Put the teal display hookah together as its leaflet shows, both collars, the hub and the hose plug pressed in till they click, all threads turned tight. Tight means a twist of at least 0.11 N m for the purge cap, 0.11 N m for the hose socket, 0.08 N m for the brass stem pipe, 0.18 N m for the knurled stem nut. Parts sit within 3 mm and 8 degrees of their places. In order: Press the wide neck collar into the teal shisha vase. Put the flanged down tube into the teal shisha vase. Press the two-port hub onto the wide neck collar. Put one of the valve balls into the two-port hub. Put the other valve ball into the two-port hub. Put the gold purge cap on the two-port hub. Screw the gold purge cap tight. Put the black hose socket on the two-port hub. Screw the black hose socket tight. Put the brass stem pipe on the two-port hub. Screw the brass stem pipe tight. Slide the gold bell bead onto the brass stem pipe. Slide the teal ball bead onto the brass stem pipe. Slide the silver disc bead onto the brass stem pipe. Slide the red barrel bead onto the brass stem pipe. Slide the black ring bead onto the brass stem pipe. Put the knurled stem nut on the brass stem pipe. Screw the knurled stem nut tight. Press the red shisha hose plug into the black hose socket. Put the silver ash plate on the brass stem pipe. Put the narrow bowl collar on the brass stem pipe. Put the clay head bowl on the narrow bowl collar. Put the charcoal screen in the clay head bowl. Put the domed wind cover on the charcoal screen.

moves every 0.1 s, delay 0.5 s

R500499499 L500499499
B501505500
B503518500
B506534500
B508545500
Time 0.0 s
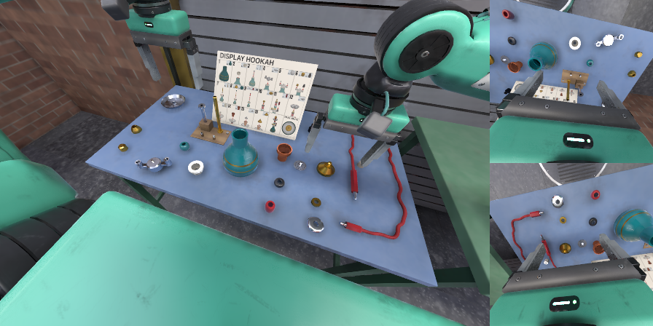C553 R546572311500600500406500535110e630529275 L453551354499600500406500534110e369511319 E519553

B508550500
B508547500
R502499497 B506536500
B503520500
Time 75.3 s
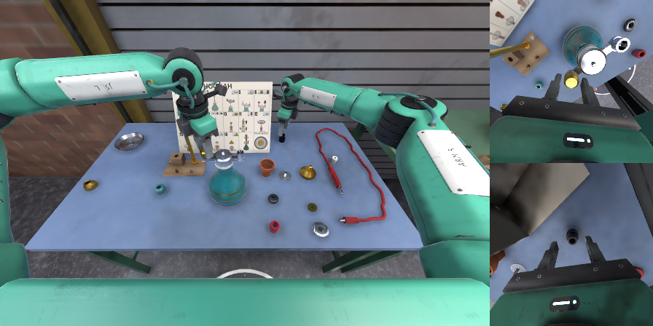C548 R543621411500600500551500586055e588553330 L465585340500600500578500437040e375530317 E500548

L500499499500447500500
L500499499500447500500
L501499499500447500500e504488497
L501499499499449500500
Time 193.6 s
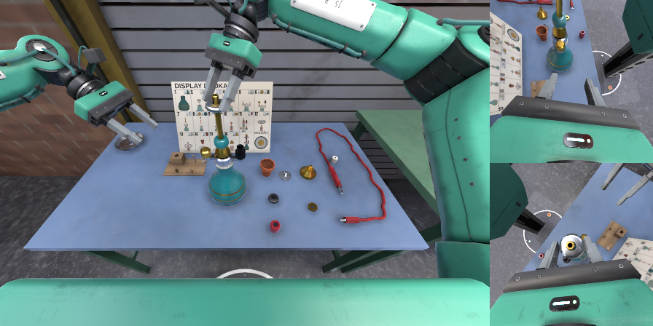C548 R478551339459582460430500572050e585525327 L432567339568571480473500404056e340536275 E500548

R501512499
R501504499
hold
hold
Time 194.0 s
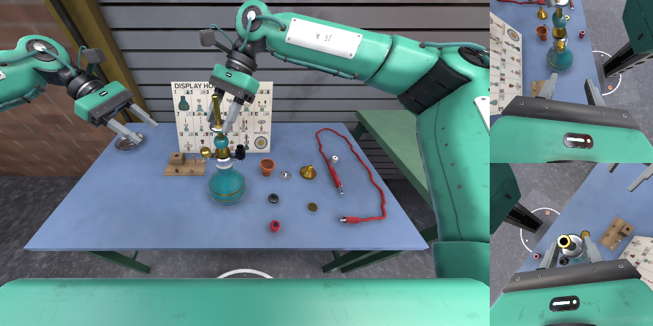C548 R478564339459582460430500572050e587532328 L432567339568571481473500404056e340536275 E500548

R500500500500501500515
hold
hold
hold
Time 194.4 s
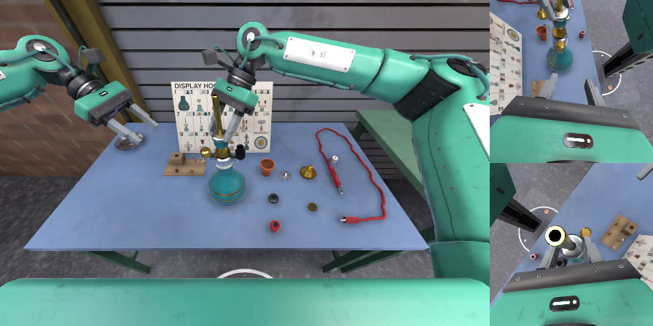C548 R478569339459582460430500572050e587534329 L432567339568571481473500404056e340536275 E500548

hold
hold
hold
hold
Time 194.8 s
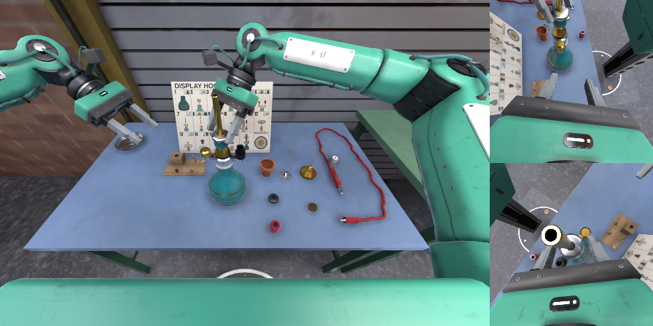C548 R478569339459582460431501572065e587534328 L432567339568571480473500404056e340536275 E500548

hold
R502499499
R503499498
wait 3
R506488505
R513476510e503489496
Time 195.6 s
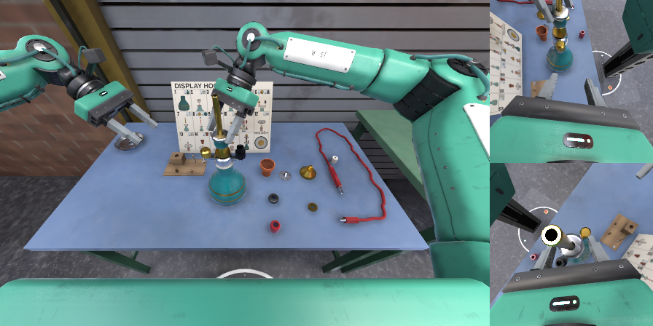C548 R478569339459582460431500572065e587534328 L432567339568571481473500404056e340536275 E500548

R521471512
R528476508
R534497496
R539518484
R542529478e543516483
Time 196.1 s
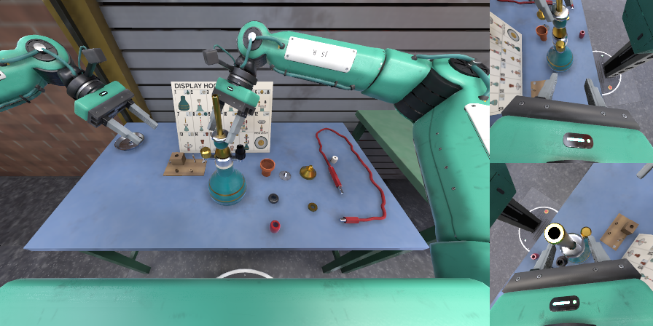C548 R480566341458582460431500572065e588532327 L432567339568571480473500404056e340536275 E500548

R542530477500499500492
R540532476
R538533475500500500500
R533536473
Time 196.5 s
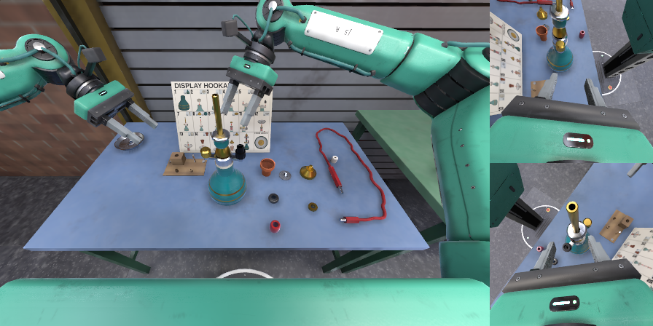C548 R492561342458582460431500572065e600533323 L432567339568571481473500404056e340536275 E500548

R528539471e530518478
R521542470e523515481
R515542469e519519484
R508543468e512519489
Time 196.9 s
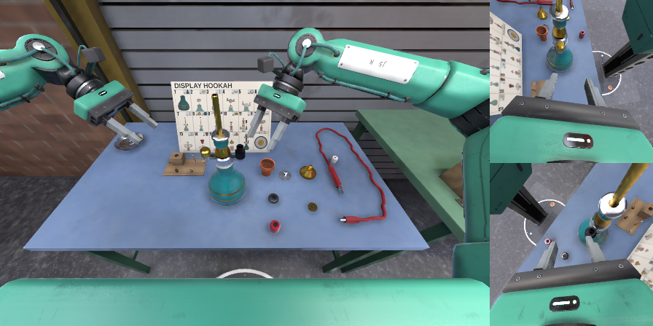C548 R509574331458582460431500572057e617540313 L431567339568571481473500404056e340536275 E500548

R503544468e507518493
R498545467
R495542469
R494533475
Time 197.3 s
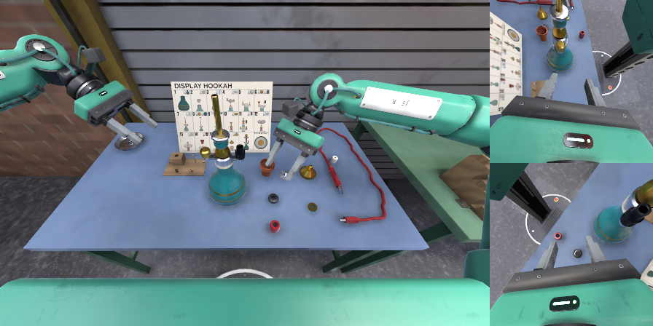C548 R519592319458582460431500572057e628548304 L431567339568571481473500404056e340536275 E500548

R495522483
R497511491
R500503496
hold
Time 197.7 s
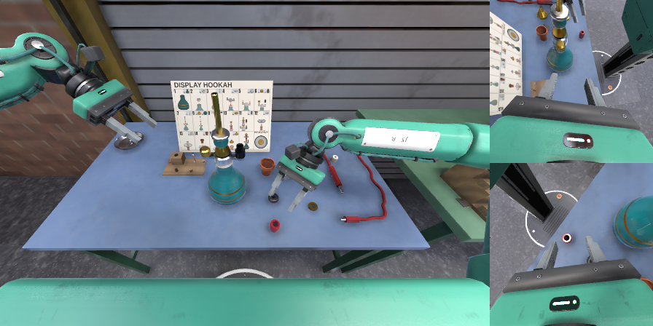C548 R519610305458581460431500572057e631556302 L431566339568571480473500404056e340536275 E500548

hold
hold
hold
R500499500
